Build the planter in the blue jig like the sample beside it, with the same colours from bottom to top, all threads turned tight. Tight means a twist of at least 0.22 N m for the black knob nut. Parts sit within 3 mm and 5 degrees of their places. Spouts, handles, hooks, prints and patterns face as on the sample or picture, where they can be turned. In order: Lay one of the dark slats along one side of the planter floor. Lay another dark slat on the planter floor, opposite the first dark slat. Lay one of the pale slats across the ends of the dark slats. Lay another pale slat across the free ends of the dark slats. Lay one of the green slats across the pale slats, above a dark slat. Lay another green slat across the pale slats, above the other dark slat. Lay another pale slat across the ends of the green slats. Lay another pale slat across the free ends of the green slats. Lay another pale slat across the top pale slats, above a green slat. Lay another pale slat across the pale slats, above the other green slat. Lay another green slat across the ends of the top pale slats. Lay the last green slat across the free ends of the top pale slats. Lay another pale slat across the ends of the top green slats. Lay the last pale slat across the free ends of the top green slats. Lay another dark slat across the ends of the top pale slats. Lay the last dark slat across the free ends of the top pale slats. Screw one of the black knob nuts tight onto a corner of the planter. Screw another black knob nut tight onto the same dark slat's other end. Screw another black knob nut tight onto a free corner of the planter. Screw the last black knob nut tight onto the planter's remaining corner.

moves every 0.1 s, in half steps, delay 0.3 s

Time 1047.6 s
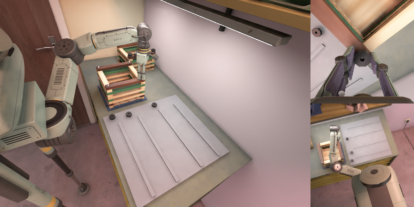C544 R491620439500600500531500595032e407583414

R500500500500604500500e505522511
R500500500500606500500
R500500500500608500500
R500500500500608500500e506522509
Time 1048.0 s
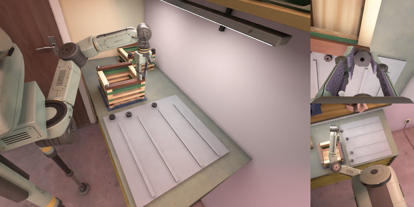C544 R491621439500600500587500549032e408589417

R500500500500608500500e498496499
R500500500500606500500e495494497
R500500500500606500500
R500500500500606500500e498498499
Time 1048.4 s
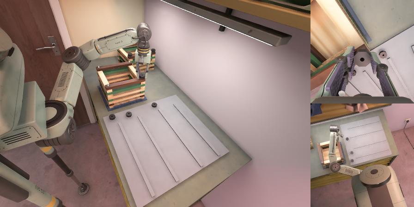C544 R491621439500600500596500472032e409592418

R500500500500608500500e497494498
R500500500500606500500e502504501
R500500500500606500500e498496499
R500500500500608500500e497496498
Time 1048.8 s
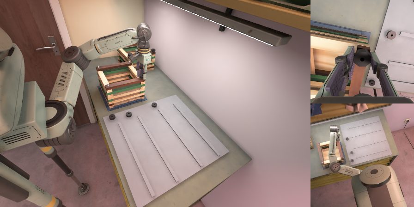C544 R491621439500600500547500412032e409592418

R500500500500606500500
R500500500500604500500e503496499
R500500500500606500500e498490496
R500500500500608500500
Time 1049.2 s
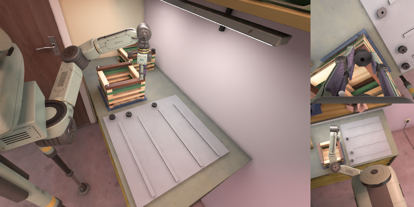C544 R491621439500600500471500404032e409593419

R499500502500608500500e500498500
R500500500500608500500e498490496
R500500500500606500500
R500500500500606500500e498498499
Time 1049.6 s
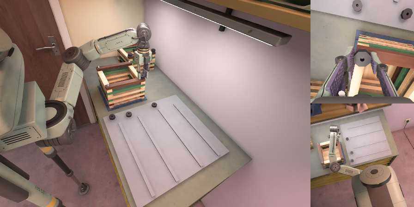C544 R491621439500600500412500453032e409592418

R500500500500604500500e498490496
R499500502500606500500
R500500500500604500500e500498500
R500500500500588500500e496486495
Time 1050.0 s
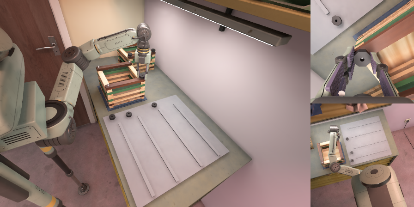C544 R491621439500600500404500529032e408592418

R500500500500564500511
R500500500500540500500
R500500500500520500500
hold
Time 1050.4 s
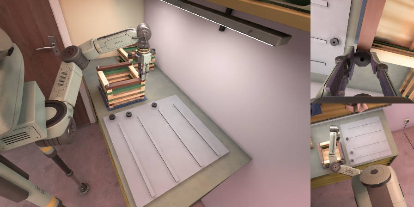C544 R491621439500600500440500580032e409592418

R500500500502502501500
hold
R500500500500500500500
hold
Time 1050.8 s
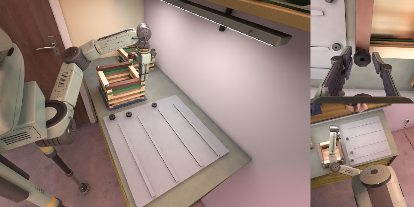C544 R491621439500600500448500586043e409593419

hold
R500500500500476500500e498490496
R500500500500448500500
R499498502500422500500e494480491
R500500500500404500500
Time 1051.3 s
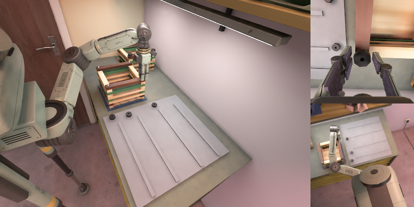C544 R491621439500600500443500582043e409592418

R500500500500396500500e493474488
R500500500500394500500
R500498500500392500500e494472487
R500500500500392500500
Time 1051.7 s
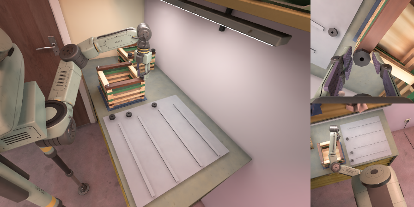C544 R491621439500600500405500530043e408588416

R500500500500392500500
R500500500500396500500e498494496
R500500500500394500500
R500500500500392500500e499504502
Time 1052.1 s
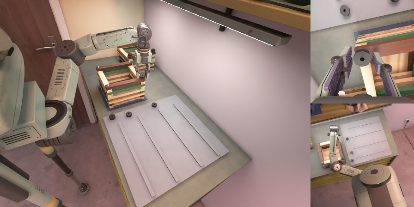C544 R491621439500600500412500453043e407583414

R500500500500392500500
R500500500500396500500e501506503
R500500500500394500500
R500500500500394500500e500500500
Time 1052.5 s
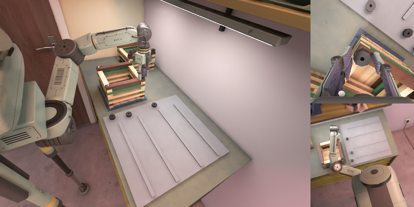C544 R491621439500600500471500404043e407583414

R500500500500394500500e500500500
R500500500500392500500
R500500500500394500500e499502502
R500498500500396500500
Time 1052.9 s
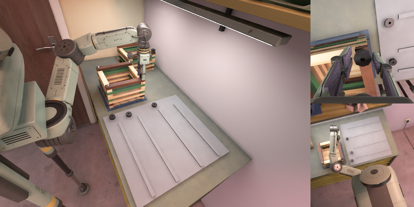C544 R490621439500600500548500412043e407583414

R500500500500394500500e501504503
R500500500500392500500
R500502500500396500500e500502500
R500500500500394500500e500502500
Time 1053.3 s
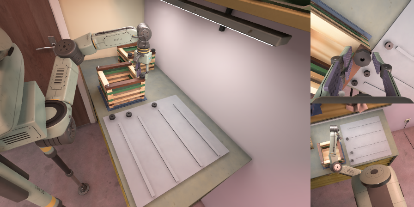C544 R490621439500600500596500473043e407583414

R500500500500394500500
R500498500500396500500e500500500
R500500500500394500500
R500502500500396500500
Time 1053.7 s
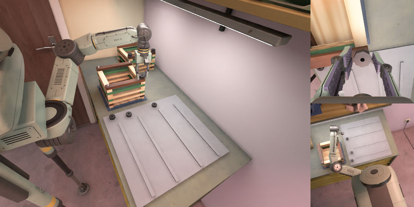C544 R491621439500600500587500549043e407582413

R500500500500412500500e498492496
R500498500500432500479e501506503
R500500500500460500500
R500502500500482500500
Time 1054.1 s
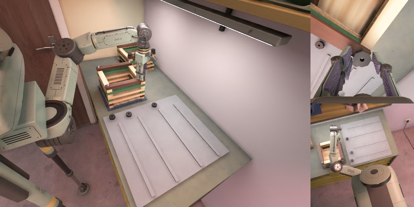C544 R490621439500600500533500594043e406581413

hold
hold
hold
hold
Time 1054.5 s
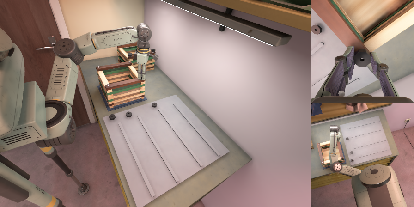C544 R491621439500600500514500599033e406582413

R500500500500524500500
R500500500500552500500
R500500500500576500500
R500500500500596500500e504522512
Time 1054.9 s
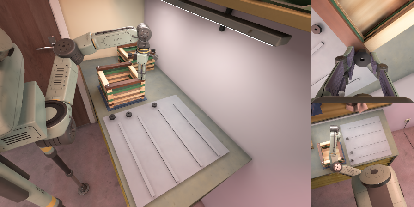C544 R491621439500600500521500598032e407582414

R500500500500604500500
R500500500500608500500e505522511
R500500500500606500500
R500500500500604500500
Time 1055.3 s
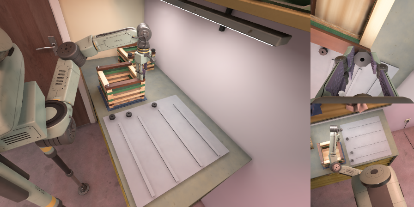C544 R491621439500600500576500565032e407588416

R500500500500606500500e506520509
R500500500500606500500e498498499
R500500500500606500500e498492496
R500500500500606500500
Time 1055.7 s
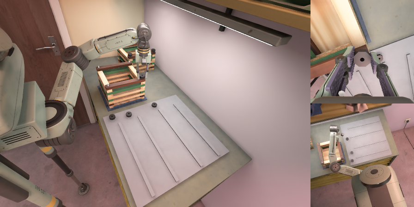C544 R491621439500600500600500491032e409593419

R500500500500606500500e498498499
R498500499500608500500e497492498
R498500499500606500500
R500500500500606500500e498498499
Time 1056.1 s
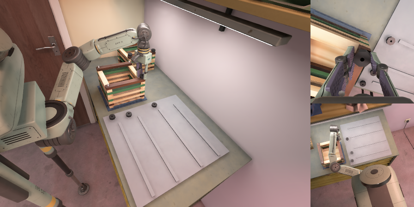C544 R491621439500600500564500423032e409592418

R500500500500606500500e498492496
R499500502500606500500
R499500502500606500500e498498499
R500500500500606500500e498490496
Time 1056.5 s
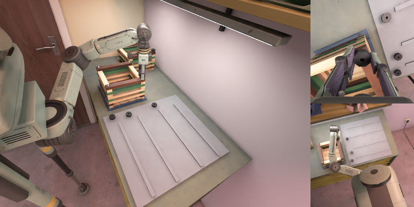C544 R491621439500600500491500400032e409592418

R500500500500608500500
R499500502500606500500e500498500
R499500502500606500500e497492498
R499500502500606500500
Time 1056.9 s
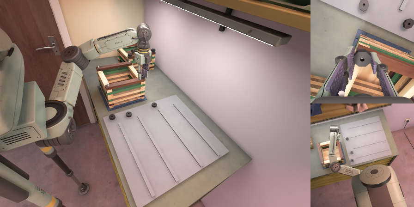C544 R491621439500600500423500437032e409593419

R499500502500608500500e503496499
R499500502500608500500e498490496
R499500502500606500500
R499500502500602500500e501494498
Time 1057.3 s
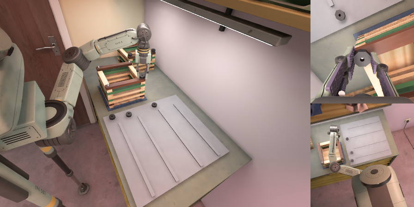C544 R491621439500600500401500511032e409593418

R500500500500588500500e497484493
R500500500500564500511
R500500500500540500500
R500500500500518500500
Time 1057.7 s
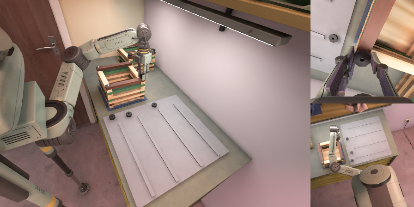C544 R491621439500600500433500574032e408592418

R500500500500506500500
hold
hold
R500500500500476500500
